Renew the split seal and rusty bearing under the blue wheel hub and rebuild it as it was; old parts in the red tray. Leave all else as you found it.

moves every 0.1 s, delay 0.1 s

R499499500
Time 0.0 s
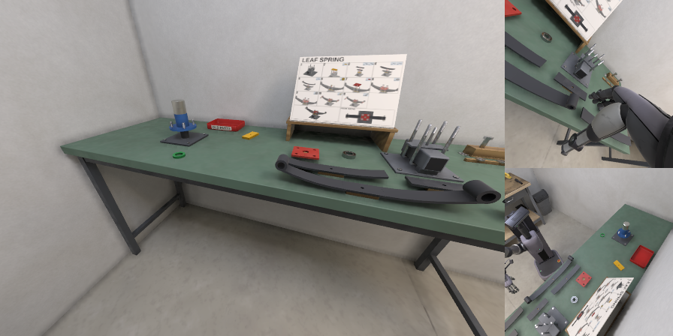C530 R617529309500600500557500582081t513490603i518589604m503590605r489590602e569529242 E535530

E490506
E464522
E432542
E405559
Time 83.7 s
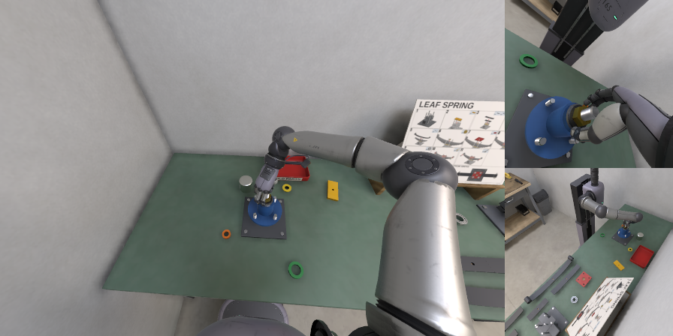C549 R512621325501600501426501432042t512512604i520567605m505566605r491534555e574556291 E504549

R498498498500564501500t501508500i500492500m500492500
R498498499500551501500t501512500i500488500m500488500
R498499500500534501500t500509500i500491500m500492500
R498499500500518501500t500507499i500498500m500498499r500500499
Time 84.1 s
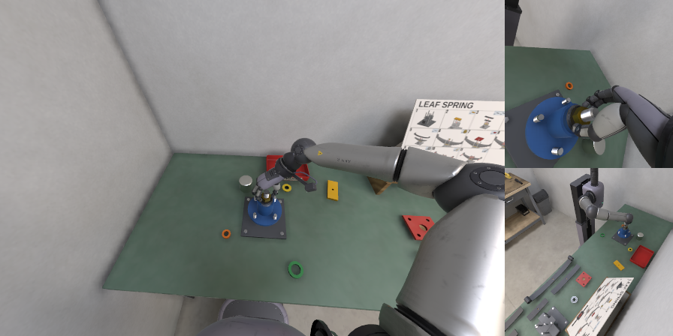C549 R512621325500600500401501489027t513519605i520558606m505559606r491534555e584550283 E504549

Rt501516496i499495498m500494497r500500498
Rt503526491i499490497m500489495
Rt503523492i499490497m500490496r500500497
Rt503524492i498489497m499489496
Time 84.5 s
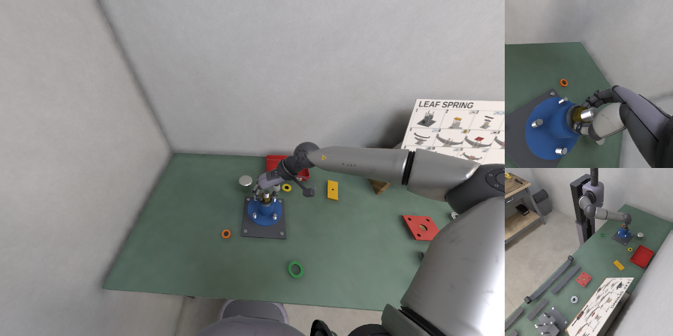C549 R512621325500600500400500496024t513521604i520558605m505558605r491534553e584550281 E504549

Rr500500498
Rr500500498
R498499500500499500500t502524491r500500498
R498499500500490500500
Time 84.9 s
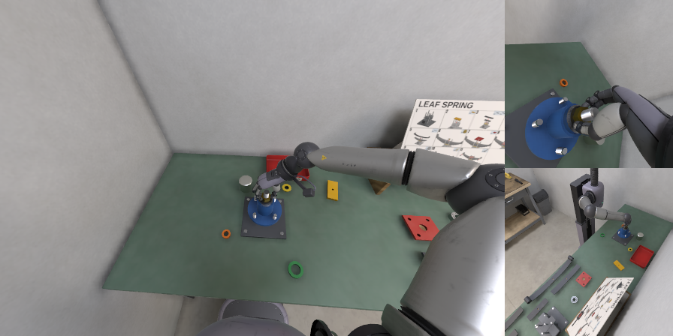C549 R512621325500600500400500496024t513521604i519558605m504558605r491534551e584550282 E504549

R498499500500479500500r500501498
R498499501500460499500
R498499500500445499500
R498499500500433500500t500523492m501490496r500501498
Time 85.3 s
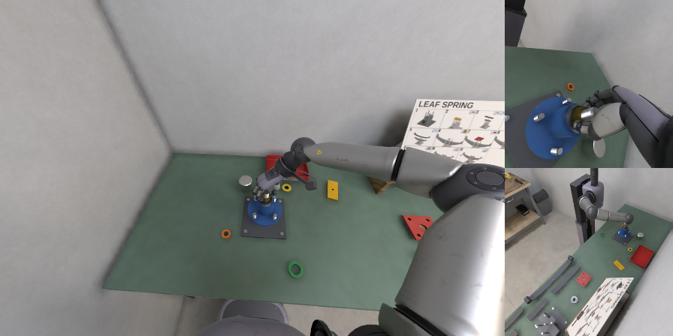C549 R512621325501600501408501461023t515522604i519558605m504558605r491535549e580554287 E504549

R498499500500428500500
R498499500499427500500
R498499499499427500500
R498499499499426500500
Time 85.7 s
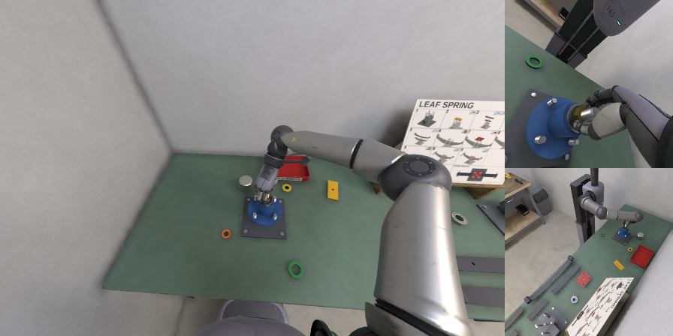C549 R512621325500600501466501406024t514522604i519558605m505558605r491535547e565558296 E504549

R498499499499426500500
R498499498500426499500e461491508
R498499498500427499500t499523492i499489497r500501500e463476501
R498499498500426499500e466465495
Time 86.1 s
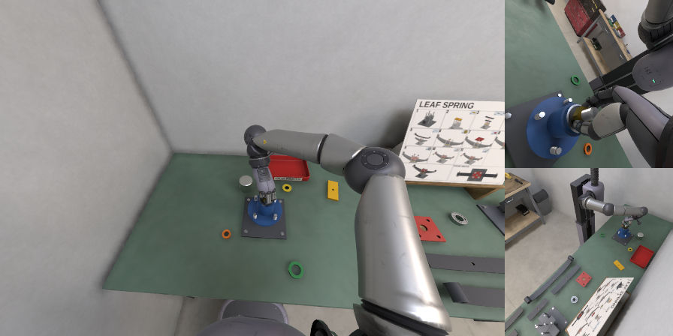C549 R512621325500600501547501412024t514522604i519558605m505558605r491536547e552556299 E504549

R499499498499426499500e475464491
R499499498499426499500
R500499498499426499500
R500499498499426499500
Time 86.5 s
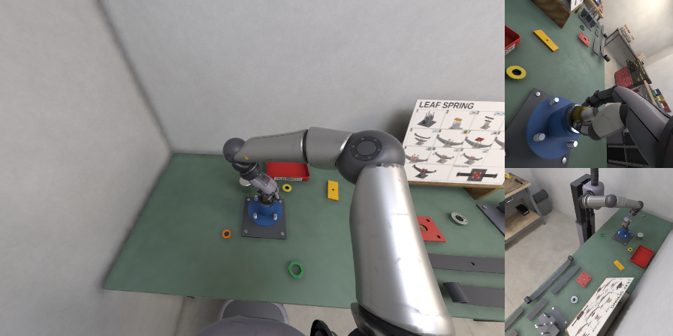C549 R512621325499600501597501476024t514522604i520558605m505558605r491536547e547546296 E504549

R500499498500426499500
R500499499500427499500
R500499499500427499500t499523491
R500499499500427499500
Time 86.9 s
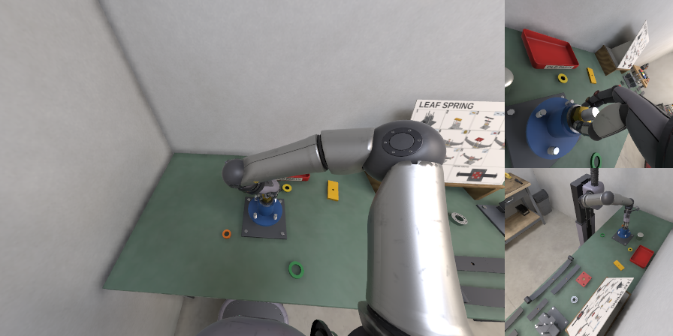C549 R512621326499600500588500547024t513522604i520558605m505558605r491536547e552541293 E504549

R501499499500426499500
R501499499500426499500
R501499499500427499500
R501499499500427499500
